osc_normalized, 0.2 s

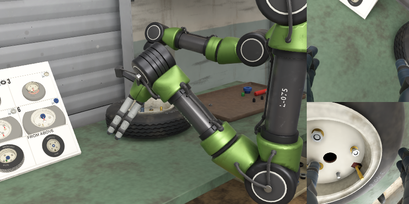R 688 6 84, -40 -3 -92, -72 -60 34, 126, tips 0 -76 146, 12 74 147, -12 74 146. L 499 298 152, 58 10 -81, 43 -88 20, 126, tips 0 75 146, 12 -74 146, -12 -74 146. Base. Camera -339 933 505, 72 -63 -29, -66 -75 -4

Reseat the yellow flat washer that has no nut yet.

[-0.024, 0.012, 0.013, 0.000, 0.000, 0.000, -1.00, 0.000, 0.000, 0.000, 0.000, 0.000, 0.000, 0.000, 0.000, 0.000, 0.000, 0.000, 0.000, 0.000, 0.000, 0.000, -1.00, 0.000, 0.000, 0.000, 0.000, 0.000, 0.000, 0.000, 0.000, 0.000, 0.000, 0.000, 0.000]
